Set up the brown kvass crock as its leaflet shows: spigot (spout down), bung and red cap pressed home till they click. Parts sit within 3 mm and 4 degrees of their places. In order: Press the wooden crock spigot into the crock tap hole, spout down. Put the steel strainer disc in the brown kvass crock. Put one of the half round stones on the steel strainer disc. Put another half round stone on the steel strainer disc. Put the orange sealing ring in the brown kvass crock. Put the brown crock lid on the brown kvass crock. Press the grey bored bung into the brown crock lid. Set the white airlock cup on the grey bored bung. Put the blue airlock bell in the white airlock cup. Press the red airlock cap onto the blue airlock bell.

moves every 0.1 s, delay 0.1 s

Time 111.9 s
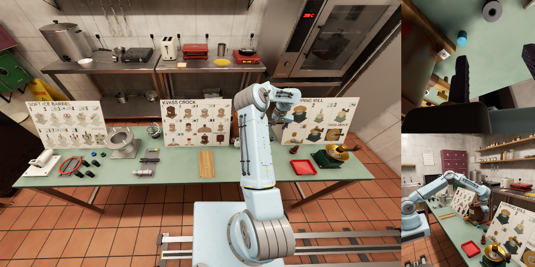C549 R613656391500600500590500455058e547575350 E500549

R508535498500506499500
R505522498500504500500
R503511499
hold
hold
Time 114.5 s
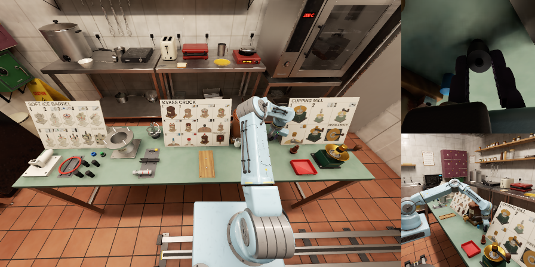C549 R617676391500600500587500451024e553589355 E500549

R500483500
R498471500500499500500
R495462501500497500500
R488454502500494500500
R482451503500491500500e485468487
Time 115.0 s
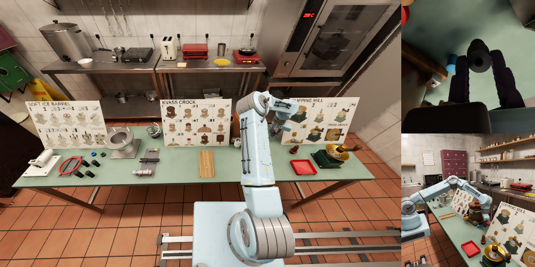C549 R615659392500600500589500455024e550578352 E500549

R479449504500490500500e484469485
R479451504500490500500e486471484
R479450504500490500500e488471483
R477450504500489500500e488472483
R471456506499489500500
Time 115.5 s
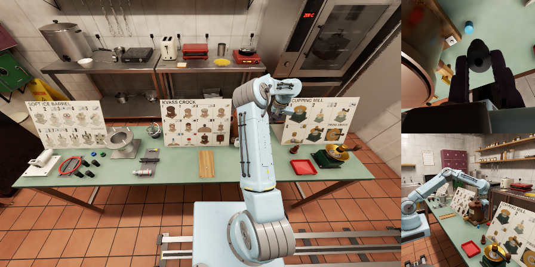C549 R601629394500600500597500475024e541562343 E500549

R464463508499488500500
R456475510500488501500
R451484511500489501500
R451493512500490500500e474497492
R455497511500491500500e476500495
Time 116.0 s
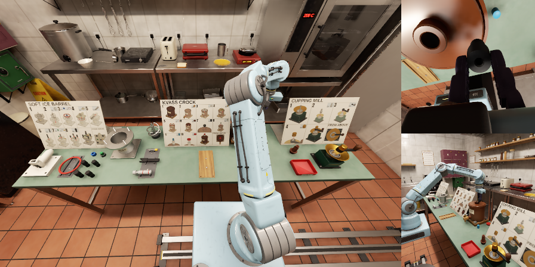C549 R580619399500600500600500494024e530554336 E500549

R465499509500494501500e482500496
R479499505500496501500e490500498
R490500502e495500498
R496500501
hold
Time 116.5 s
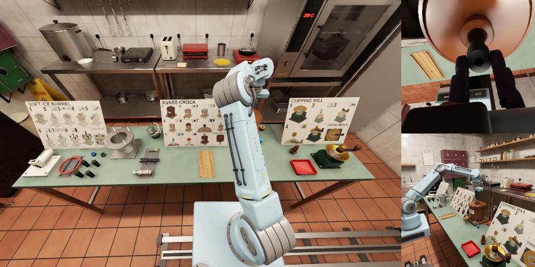C549 R569618402499600500600501501024e525555335 E500549

R501500500
R500501500
R500507500
R499513501
R499514501
R499512500
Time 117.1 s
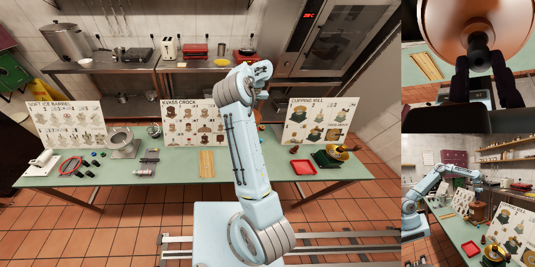C549 R569623402499600500600501501026e524556336 E500549

R500511500
R500511500
hold
hold
hold
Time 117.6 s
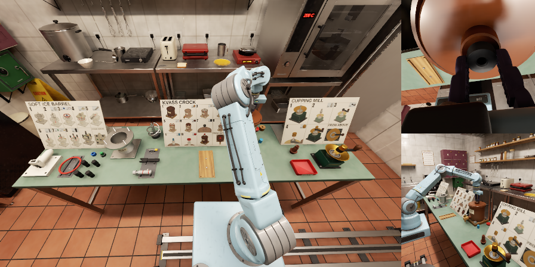C549 R568627402499600500600501501030e524558337 E500549

R501500500
hold
R500497500500500499500
R500494500
R500495500500502499500
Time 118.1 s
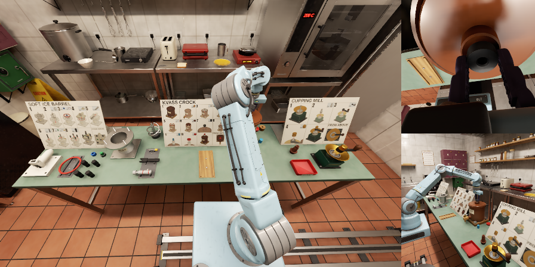C549 R568626402500600500600500501031e523557336 E500549

R500498500500505499500
R500500501500508500500
R500500502500511500500
R500501502500514500500
R500502502500516500500e494509505
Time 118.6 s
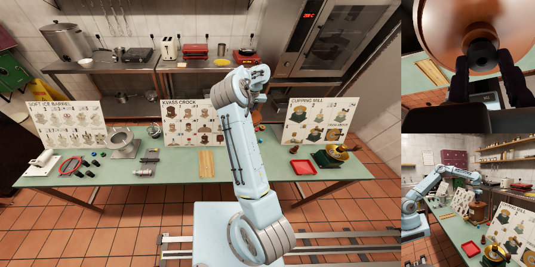C549 R569625403501600500599499483030e522558337 E500549

R500502502500515500500
R500503502499513500500
R500503502500509501500
R500503501500506501500
R500505501
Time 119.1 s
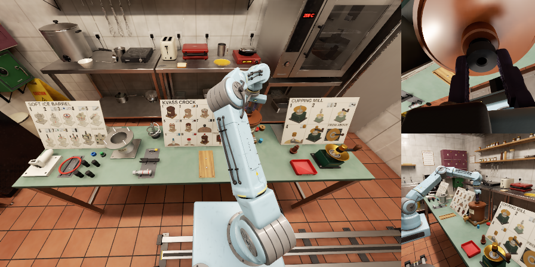C549 R569625404501600500593500463030e520561339 E500549

R500508500500501500500
R500508500
hold
hold
R500508500
R500512500499500501500
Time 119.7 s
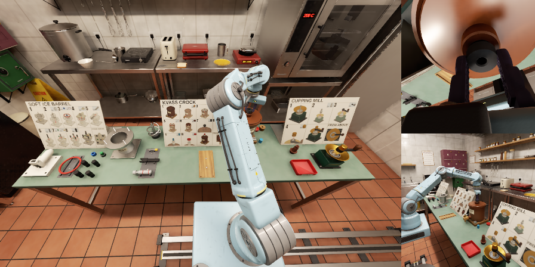C549 R569626404501600500592499462030e520562339 E500549

R500515501
R500517501
R500517500
hold
hold
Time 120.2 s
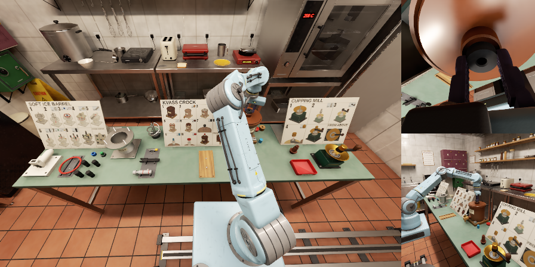C549 R569628404501600500592499462030e520563340 E500549

R500509500
R500506500
R500502500
R500499500
R500498500
hold
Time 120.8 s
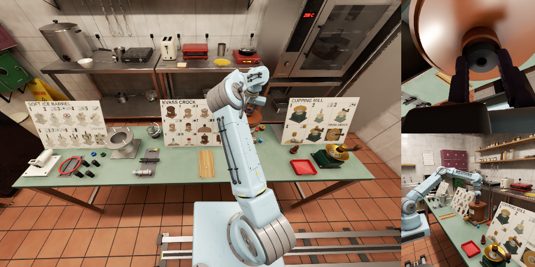C549 R569628404500600500592499462030e520562339 E500549

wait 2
R499498501
R499499501
R499500501500500500510
hold
R500501500
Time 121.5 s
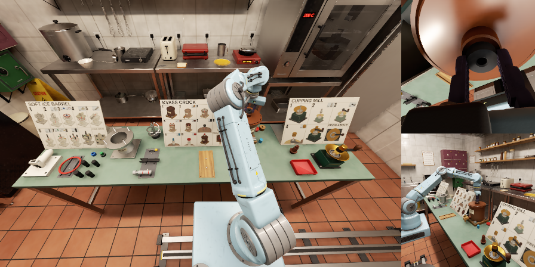C549 R568628404500600500592500462041e521562339 E500549

Re498503502
R500500500
R499494500
R497487499500500500521
R493483495502502499500
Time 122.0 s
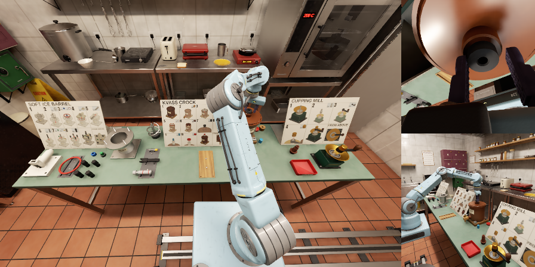C549 R568626404500600500592500462041e520562339 E500549

R488485488504505498500
R482501480507509496500
R476518475509512494500e450500475
R473526472510513493500e444507473
R474526472511513493500e446511472
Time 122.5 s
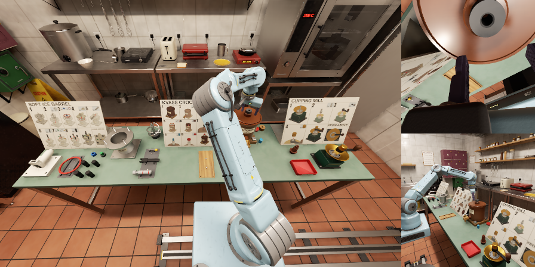C549 R559626395508599511586499449061e500559327 E500549

R475525470511513493500e447516471
R475526471510513493500
R476526472509512492500
R478527472508513491500
R486528480508513491500
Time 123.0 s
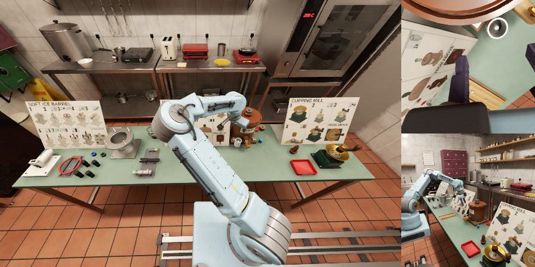C549 R546640379526593526571500429061e472572311 E500549

R497530490507513491500e468551491
R509533500506512492500e478556504
R516532506506511492500e489553512
R515524508504508494500
R511516505503505496500
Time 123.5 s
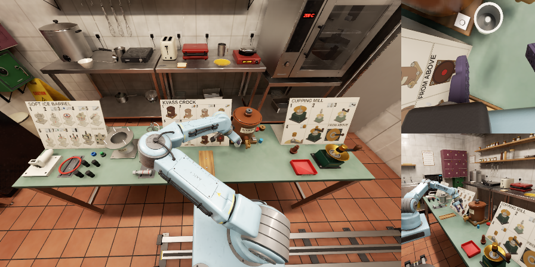C549 R549657377547583529552500415061e462598312 E500549

R505507503
R502502501500501499500
hold
R499500500
R500501500500500500488
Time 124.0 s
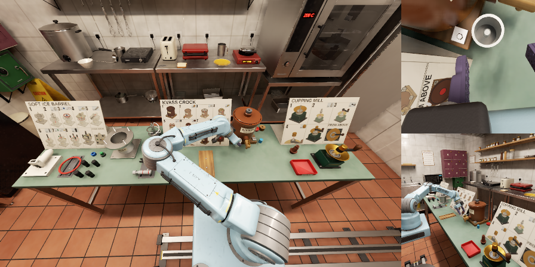C549 R550659378550582529550500414061e462601313 E500549

R505502500
R511505501
R512508502
R510510503
R509511503
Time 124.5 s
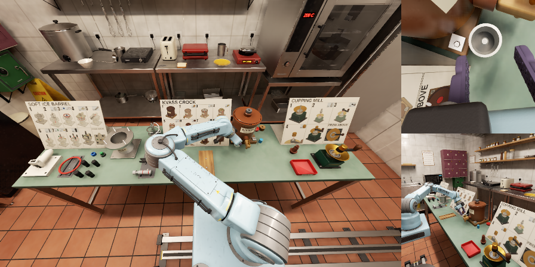C549 R554662378550582529550500414049e465602317 E500549

R509512504
R507512504
R506509503
R504505501
R501502500
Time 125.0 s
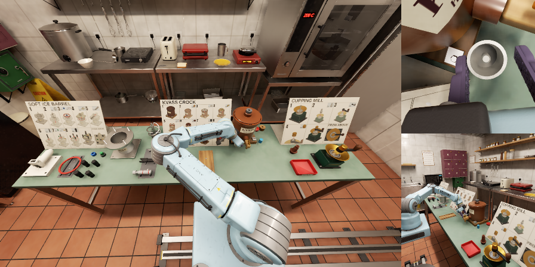C549 R558667380550582529550500414049e467606321 E500549

hold
R500500500500500500460
R500500500500500500460
R500500500500500500460
R500500500500500500463
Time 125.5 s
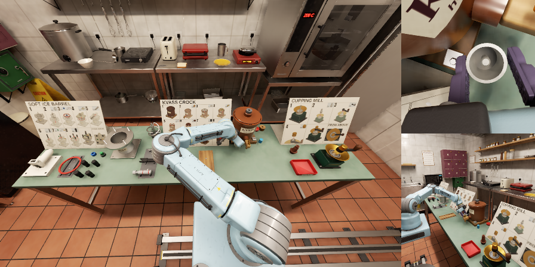C549 R558667380550582529550500414037e467606321 E500549

hold
hold
hold
hold
R499492500500499500500e499497498
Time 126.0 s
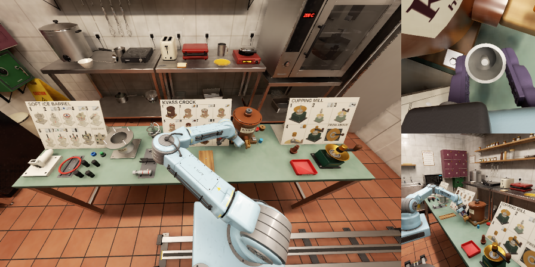C549 R558667380550582529550500414036e467606321 E500549

R499483500
R500472500500495500500
R500464500500490500500
R500465498500486500500
R500470498500483500500e508461493
